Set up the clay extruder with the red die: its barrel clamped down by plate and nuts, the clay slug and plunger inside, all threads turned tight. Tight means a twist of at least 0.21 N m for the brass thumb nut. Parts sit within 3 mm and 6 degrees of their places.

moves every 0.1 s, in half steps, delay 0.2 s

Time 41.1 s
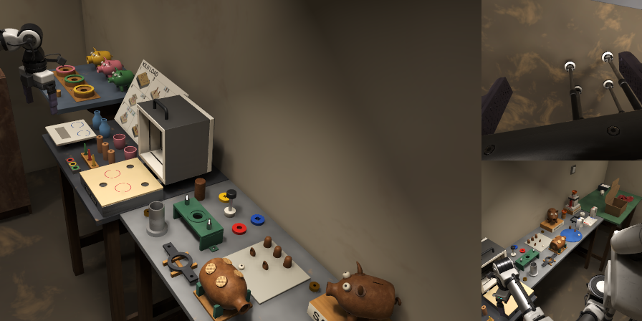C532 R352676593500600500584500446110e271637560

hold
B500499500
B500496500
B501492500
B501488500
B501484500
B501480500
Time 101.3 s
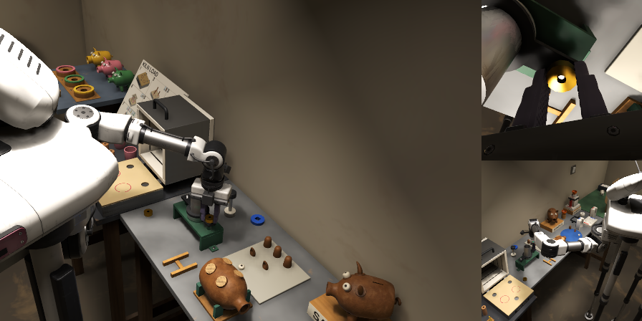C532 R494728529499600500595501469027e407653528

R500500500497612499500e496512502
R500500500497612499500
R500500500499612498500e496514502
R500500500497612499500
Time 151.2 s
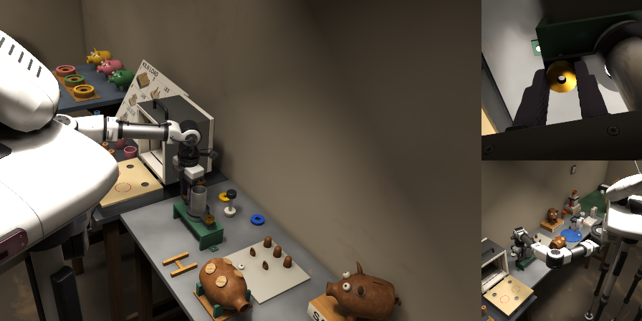C532 R474729557499600500556500417027e392660525

R499500498497616499500e498510501
R499500498498618501500
R499500498498618501500e500504500
R499500498498618501500
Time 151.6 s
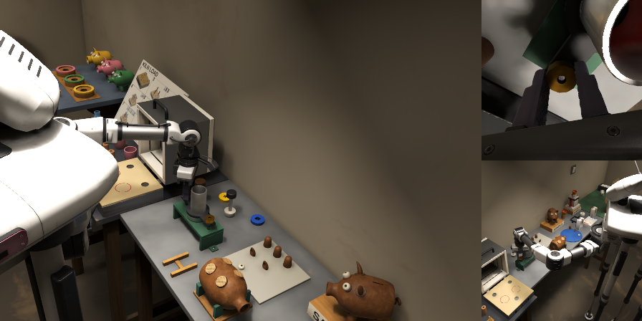C532 R474729557499600500480499402027e391662526

R499500498499612498500e498510501
R499500498500576500500
hold
R499500498498510501500
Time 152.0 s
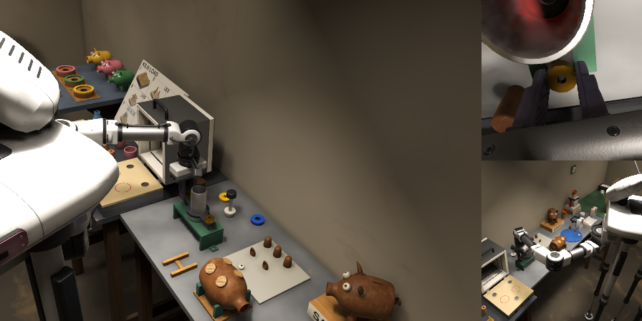C532 R474729557499600500416499445027e391664526

hold
hold
R499500498500504500517
hold
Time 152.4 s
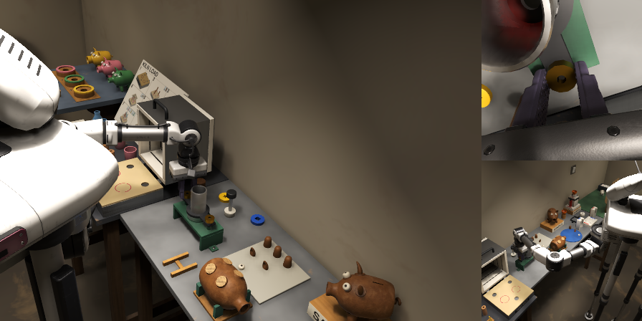C532 R474729558499600499410499457027e391664526

hold
hold
hold
hold
R502488499500484500500
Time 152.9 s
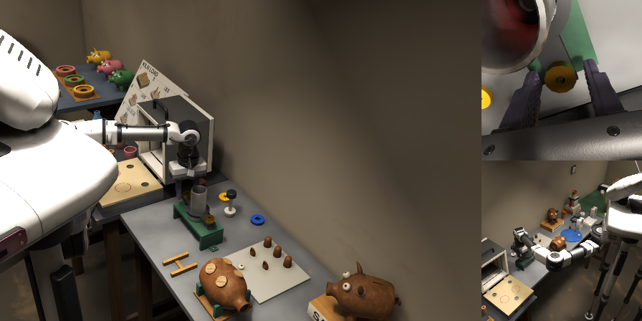C532 R474729557499600500409499458044e391664526

R500474500500468500500
R500466500500460500500e501476497
R499470498500454500500e501476497
R500482500500430500500e501480497
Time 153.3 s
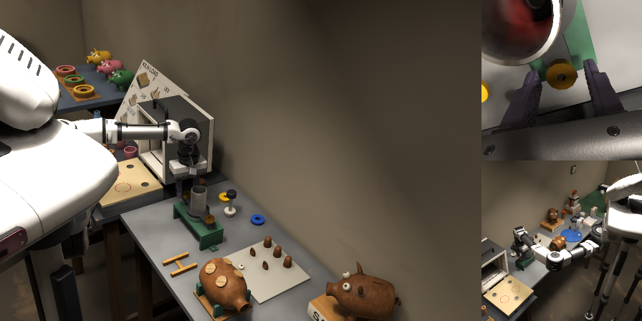C532 R474726557499600500414499449044e391663526

R500492500500402500500e502488499
R500500500500386500500e502488499
R500500500500382500500
R500500500500382500500e504484498
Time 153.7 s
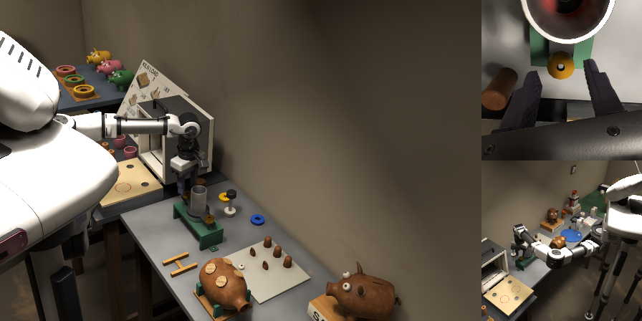C532 R474722557499600499447499415044e391659525

R500500500500382500500
R500500500501382502500e506480498
R500500500500380500500
R500500500500380500500e506478498
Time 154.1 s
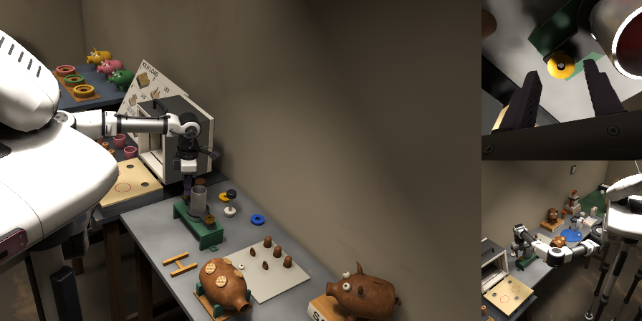C532 R474722557499600500526500404044e391657525

R500500500500382500500
R500498500500382500500e506480498
R502500504500386500513
R509500531503412501500e523486503
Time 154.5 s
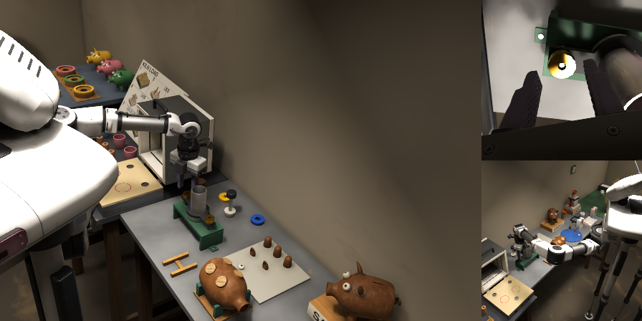C532 R474722557499600500589501455044e392653524

R518498562506440504500e543492510
R522498578508456503500e556500515
R523500581508460503500e558506514
R521504580510460502500
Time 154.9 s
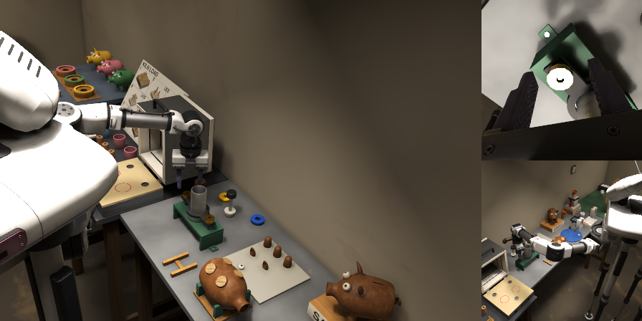C532 R476722563498600501599502516058e397650525

R522508578510460504500
R518524568510462502500
R516536554510466502500
R507530532507478501500
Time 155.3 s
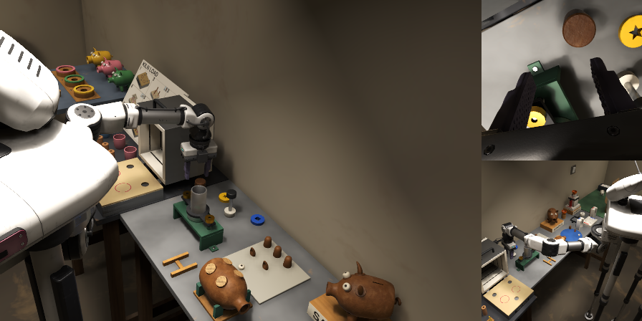C532 R480723579494600506590503544057e409652528

hold
hold
hold
hold
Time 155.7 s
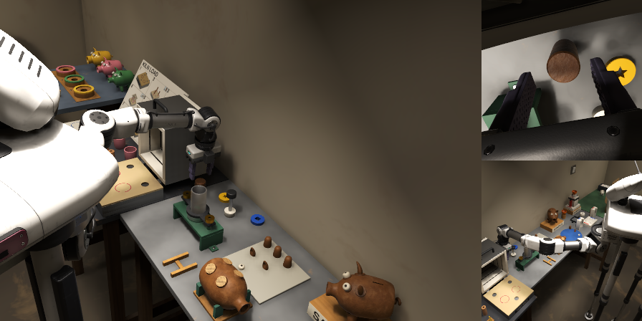C532 R482728587492599509581501558057e415656529

R502514499499502498500
R502526499e501510502
R502534499498500496500e501510502
R502528499e501510502
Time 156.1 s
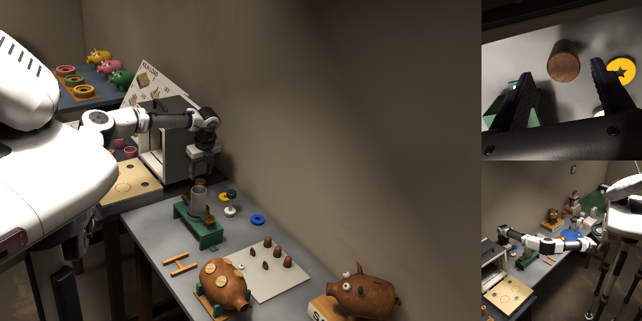C532 R482728587492599509582501558057e415657529

R501516497
R499506498
R500500500
hold
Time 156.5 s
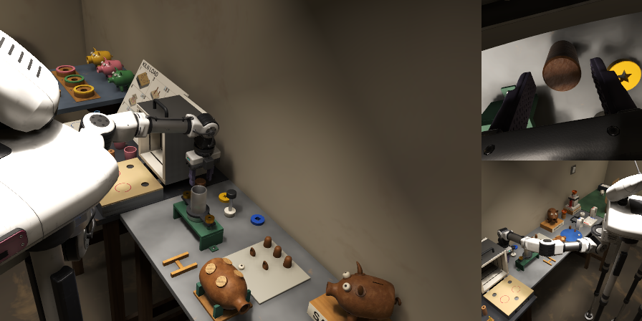C532 R483734586494599508582500558057e415659529

R500500500500500500497
hold
R500500500
R500500500500500500497
R500500500500500500497
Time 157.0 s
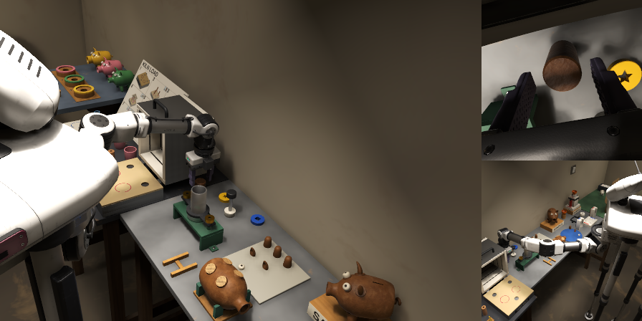C532 R483734586494599508582500558055e415659529

R500500500500500500497
R500500500500500500497
R500500500500500500497
R500500500500500500497
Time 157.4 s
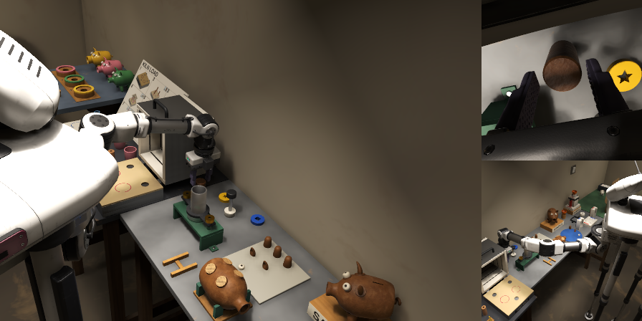C532 R483734586494599508582500558049e415659529

R500500500500500500497
R500500500500500500497
R500500500500500500497
R500500500500500500497
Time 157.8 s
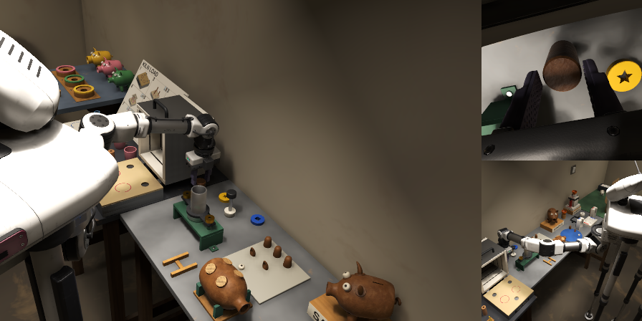C532 R483734586494599508582500558043e415659529

R500500500500500500497
hold
R500500500498500501497
hold
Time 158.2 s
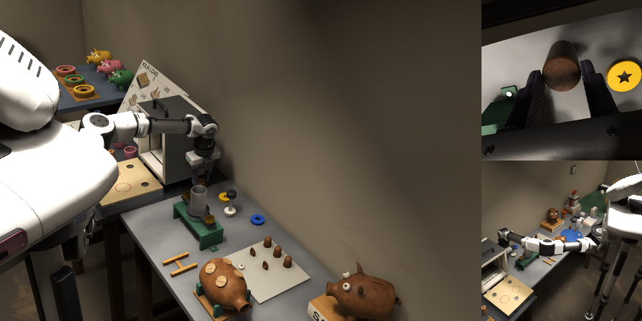C532 R483734586494599508582500558038e415659529

R500500500500500500500
R500494500
R500462500
R500424500500500500497
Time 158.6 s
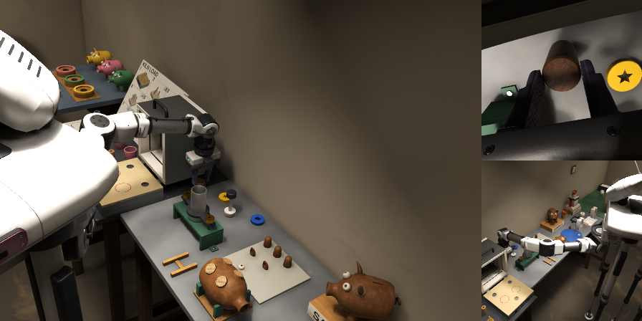C532 R483734586494600508582500558038e415659529

R500394500e498448490
R500386494e499442487
R502388480e494442485
R503396460e486442482
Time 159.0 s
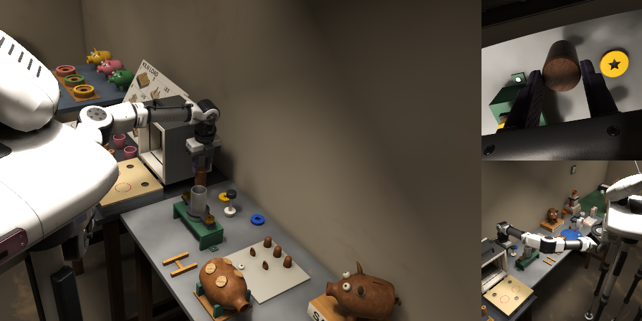C532 R483718586494599508582500558038e414653528

R502414434e471456484
R503430414e461470486
R504448401498500501500e460478487
R504456396e464490491
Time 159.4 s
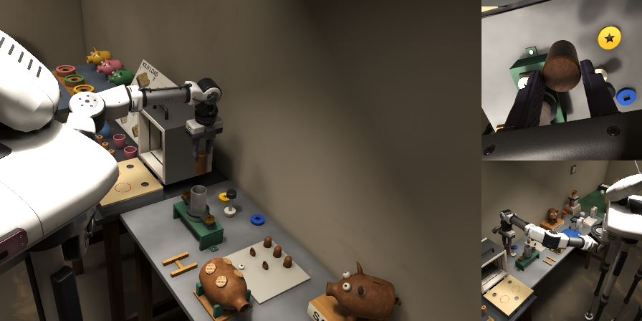C532 R483699576494599508582500558038e411642525

R504460392e468492492
R505468394e474486489
R504490407e481486491
R505512429e487494495
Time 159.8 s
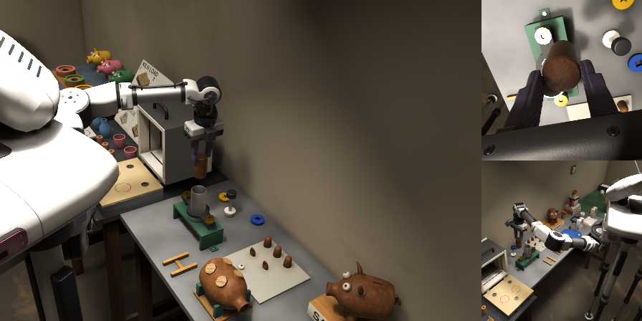C532 R484690555494599508582501558038e403639523

R503518460
hold
hold
R500498500
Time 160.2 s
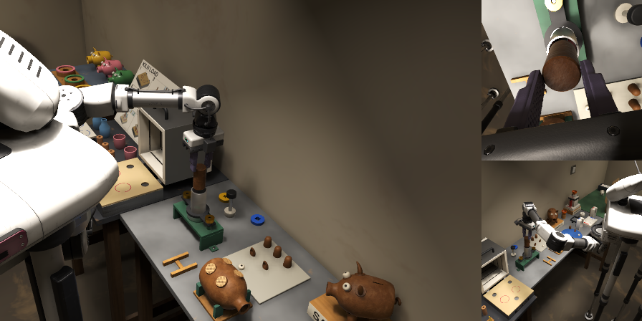C532 R485691543493599508582501558038e400637521

hold
hold
R500506500
R501514502
R501520502
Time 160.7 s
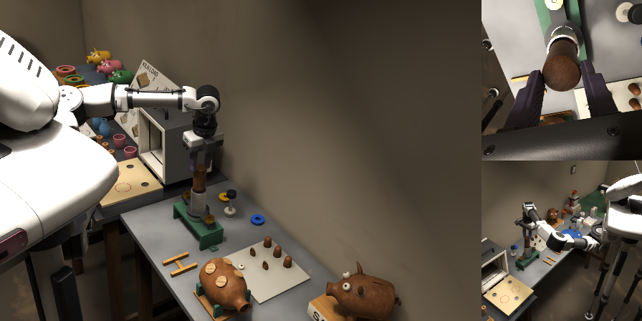C532 R485691543494600508582501558038e400637521

R500524500
R499532498
R500542500
R500550500
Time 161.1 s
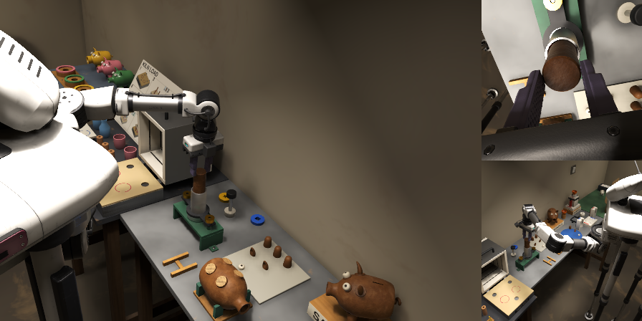C532 R485696543494600508582501558038e400639522

R502552499e500518506
R500548500
R500540500
R500524500
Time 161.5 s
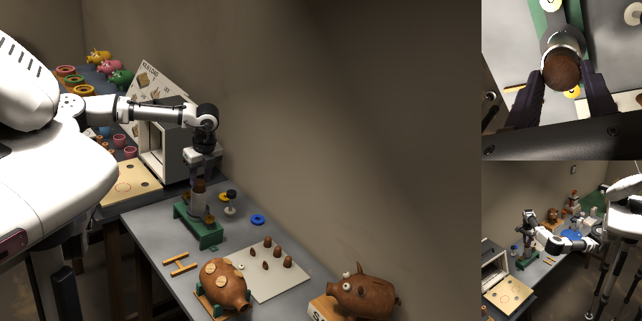C532 R485706543494600508582501558038e400644524

R500508500
hold
hold
R500500500500500500515
hold
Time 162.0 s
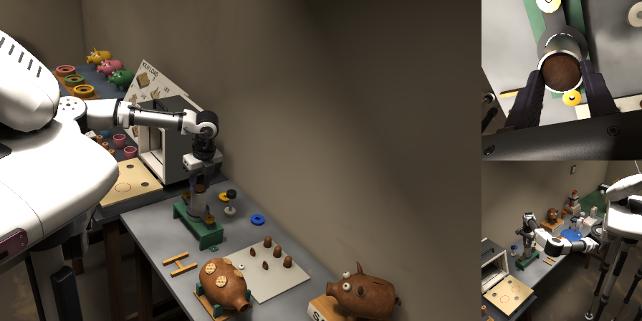C532 R485710543494600508582501558038e400646525

hold
hold
hold
hold
hold
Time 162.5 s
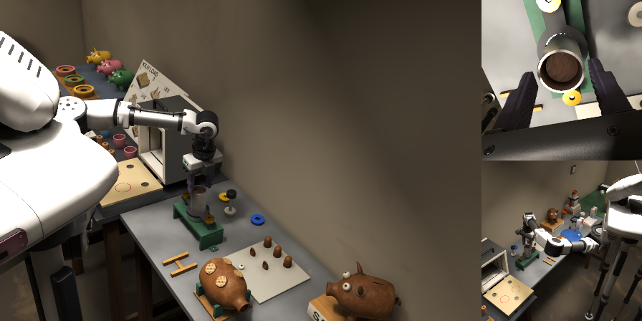C532 R485710543494600508582501558053e400646525

hold
R518482516
R538466534497500499500
R559472551495500498500e561502511
R568492563494500496500e573512513
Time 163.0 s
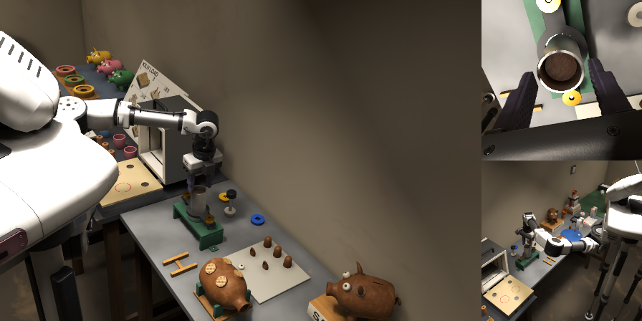C532 R486709544494600508582501558053e401646525

R574508568496500495500e583522513
R574520567496500495500e583534511
R565542557496500495500e577538509
R553562547496500495500
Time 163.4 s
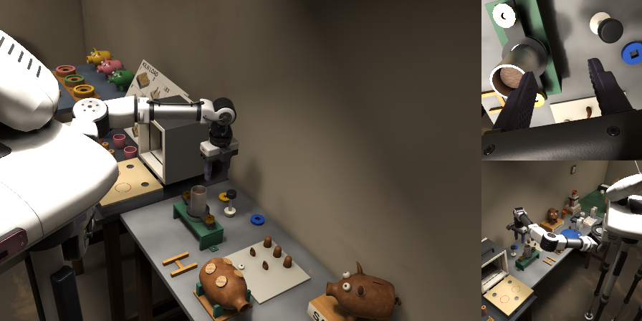C532 R499706556496600503582501558053e416648527

R533572532497500497500
R518568516498500496500
R505544507499500498500
R503518501
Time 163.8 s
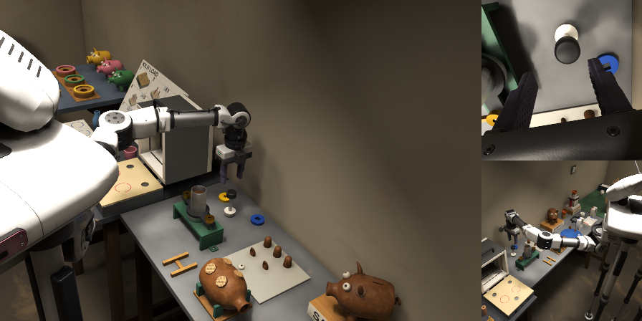C532 R510716566498600500582502558053e429657528

R500502500
hold
hold
hold
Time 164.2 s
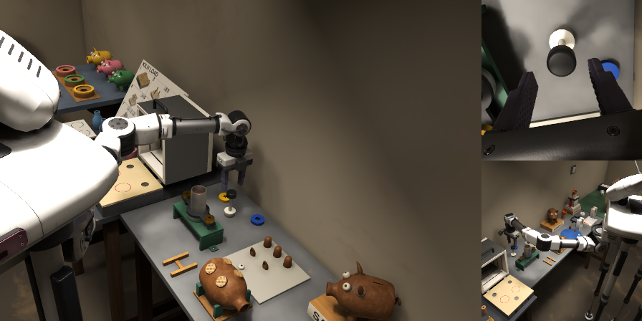C532 R510722566499600499582501558053e430660529

R500520500
R500542500
R500554500e498522501
R500546500501500497500
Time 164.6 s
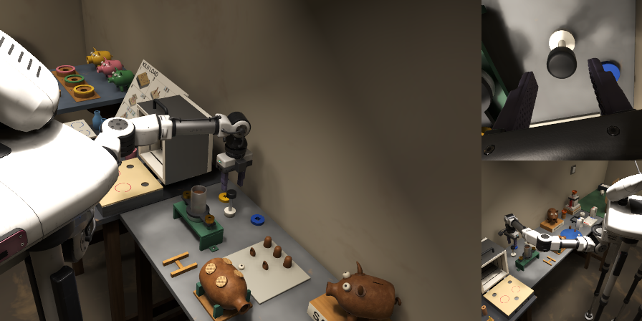C532 R510724566499600499582501558053e430661529

R500526500
hold
R500502500
hold
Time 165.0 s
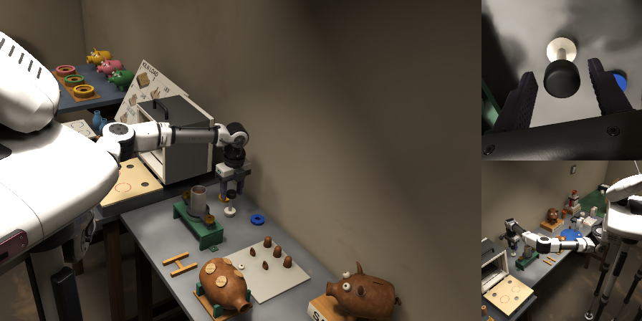C532 R510732567500600500582500558053e429665529

R500500500500500500460
R500500500500500500460
R500500500500500500460
hold
R500500500500500500460
R500500500500500500465
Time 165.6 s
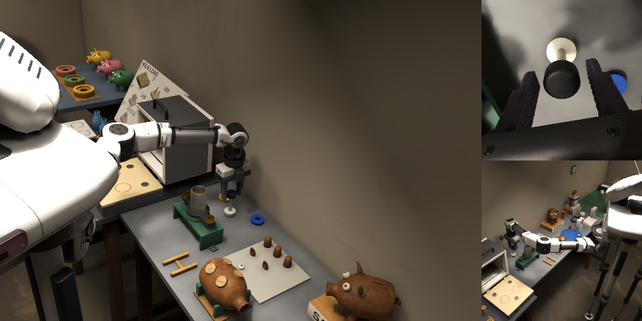C532 R510732566500600500582500558042e429665529

R500494500
R500464500
R500428500
R500402500e502448495
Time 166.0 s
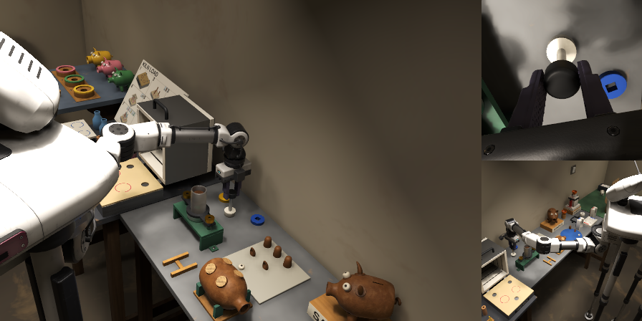C532 R510732566500600500582500558033e429665529

R497392499e503440492
R497390497
R490392491
R475400478
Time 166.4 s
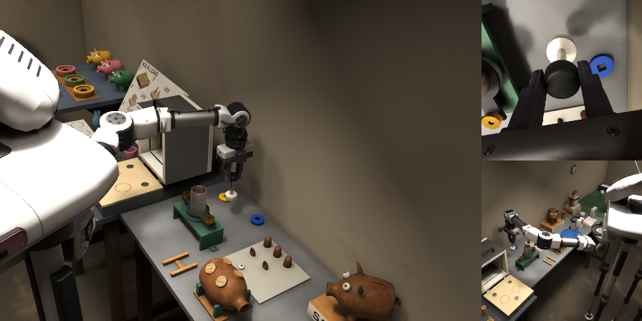C532 R510712566500600500582500558033e429656528

R458412463e455448491
R443432448e433452489
R432448437499500503500e418460487
R425464430e411472485
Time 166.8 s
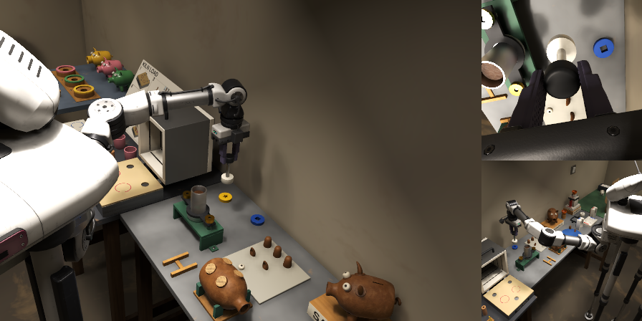C532 R504693561500600500582500558033e424646527

R423476431e412476481
R434500441e421490483
R451518456e441502490
R475520476e468506496
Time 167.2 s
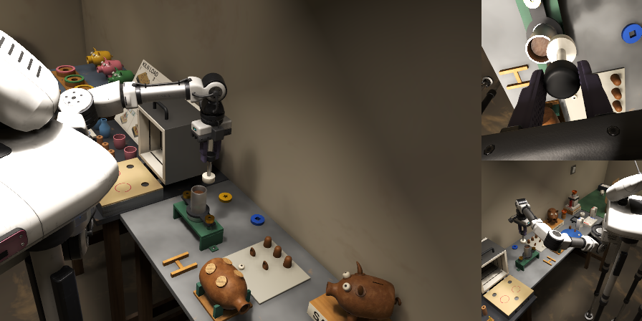C532 R489686548499600500582500558033e406639523

Re488502498
R499502498
hold
hold
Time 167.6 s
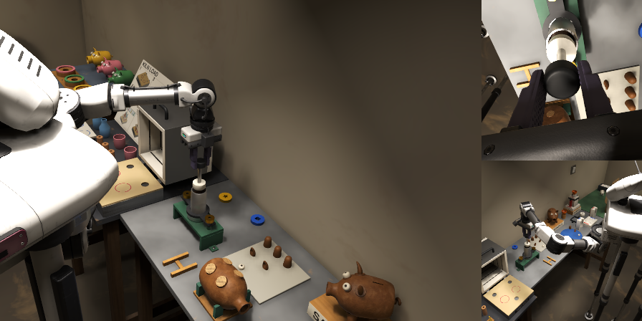C532 R485689543499600500582501558033e398639522

hold
R501508502
R501516502499500498500
R500522500
R498522501
R498522501
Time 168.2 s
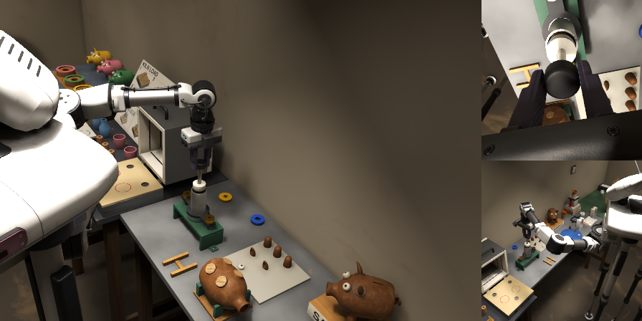C532 R485690543499600500582501558033e398640522

R500522500
R500514500
R500506500
hold
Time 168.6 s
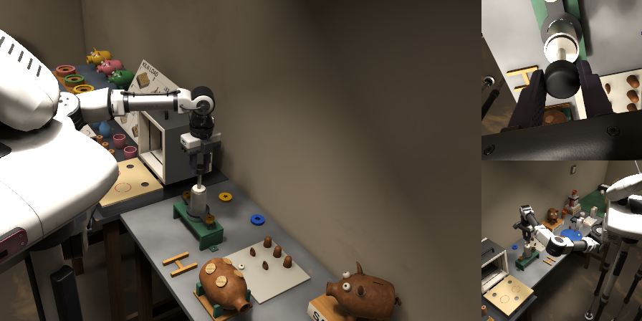C532 R484695543500600499582500558033e397643523

hold
R500502500500500500516
hold
hold
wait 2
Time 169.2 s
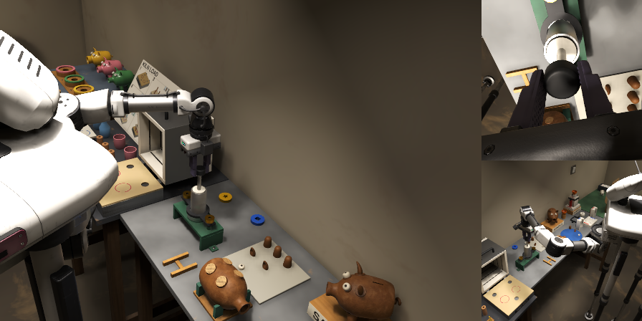C532 R484696543500600499582500558033e397643523

hold
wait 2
R500464500
R499428498500500500540e505462487
R492406486500500500540e498450479
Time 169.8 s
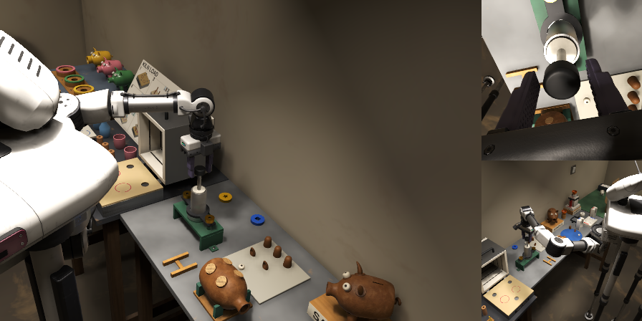C532 R484696543500600499582500558049e397643523

R480412469500500500540
R463434444500500500540
R450460423500500500540
R444478413500500500540e436480466
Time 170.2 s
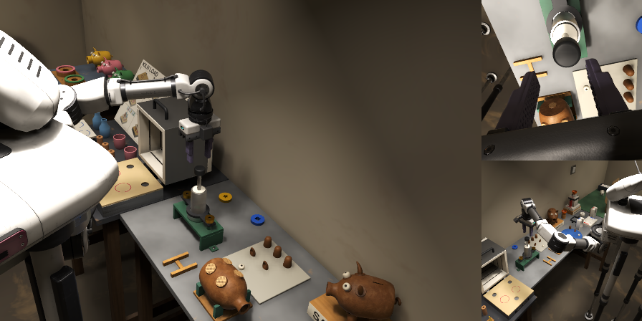C532 R483680541500600500582500558049e397635520

R444484413500500500536e440482465
R452488423e447488468
R461490438
R478494464
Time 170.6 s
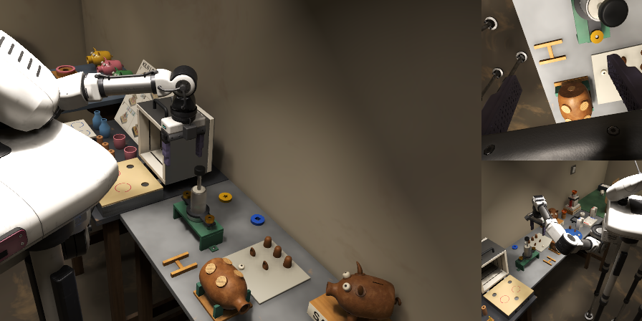C532 R472673524500600500582499558089e384631513

hold
hold
hold
hold
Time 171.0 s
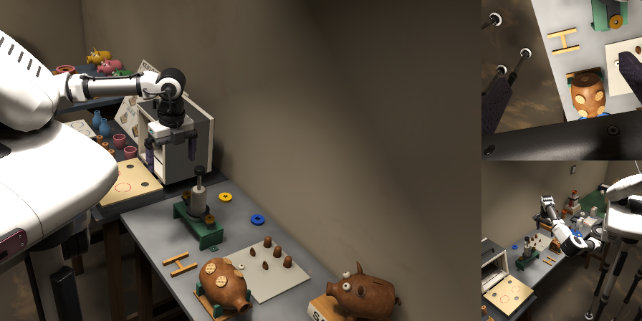C532 R467672516500600500582499558110e379630510

hold
hold
hold
hold
